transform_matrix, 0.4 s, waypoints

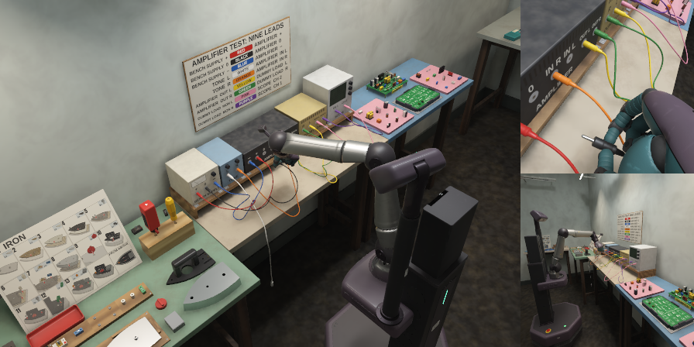R 585 46 926, 32 17 -93, 10 -98 -14, 0, tips 18 35 106, 19 55 108, 7 45 63, -10 43 56, -22 41 51. Base. Camera -492 981 2113, 60 -47 -65, -65 -75 -6
matrix: 0.942 0.103 0.319 0.585 0.050 -0.984 0.169 0.046 0.331 -0.143 -0.933 0.926; gripper: 0.000; thumb: 0.018 0.035 0.106; index: 0.019 0.055 0.108; middle: 0.007 0.045 0.063; ring: -0.010 0.043 0.056; little: -0.022 0.041 0.051
base: 0.000 0.000 0.000

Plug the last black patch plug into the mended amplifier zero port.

matrix: 0.915 0.006 0.403 0.618 -0.009 -0.999 0.034 0.029 0.403 -0.035 -0.915 0.906; thumb: 0.019 0.040 0.104; index: 0.020 0.049 0.105; little: -0.021 0.041 0.051
